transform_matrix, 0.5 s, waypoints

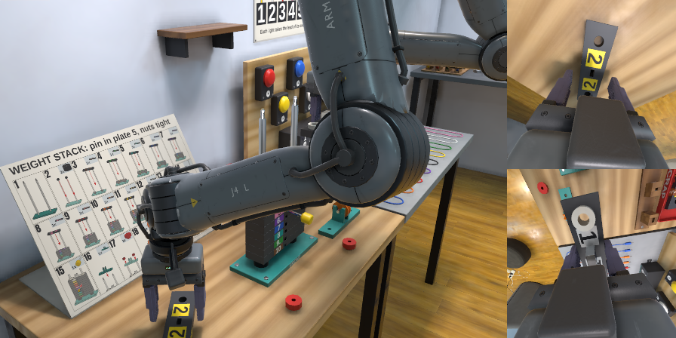R 220 -239 247, 0 0 -100, 100 0 0, 47. L 212 301 46, 0 0 -100, -79 -62 0, 69. Base. Camera -250 715 577, 54 -74 -40, -81 -59 0
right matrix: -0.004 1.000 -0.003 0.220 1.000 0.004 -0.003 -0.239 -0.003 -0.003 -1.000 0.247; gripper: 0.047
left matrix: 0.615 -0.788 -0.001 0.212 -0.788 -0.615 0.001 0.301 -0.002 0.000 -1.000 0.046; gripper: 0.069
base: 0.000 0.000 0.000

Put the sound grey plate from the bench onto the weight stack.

right matrix: -0.003 1.000 -0.002 0.221 1.000 0.003 -0.003 -0.240 -0.003 -0.002 -1.000 0.251; gripper: 0.037
left matrix: 0.619 -0.785 0.001 0.215 -0.785 -0.619 -0.001 0.296 0.002 0.000 -1.000 0.016
